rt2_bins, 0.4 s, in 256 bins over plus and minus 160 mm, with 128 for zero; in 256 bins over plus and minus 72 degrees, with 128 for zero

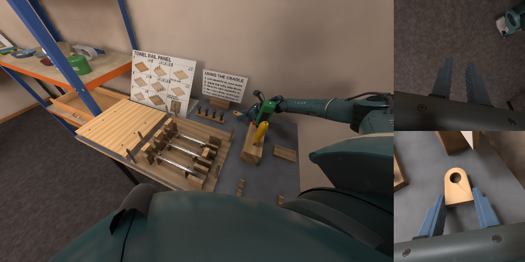R 564 -465 18, 62 32 -72, 46 -89 0, 38. L 288 418 166, -1 1 -100, -71 -70 0, 20. Base. Head -20 48. Camera 103 -27 527, 63 -23 -74, -34 -94 0

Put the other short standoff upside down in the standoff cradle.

0 119 127 152 129 128 128 191 128 128 128 128 128 128 210 128 128 128 128 128
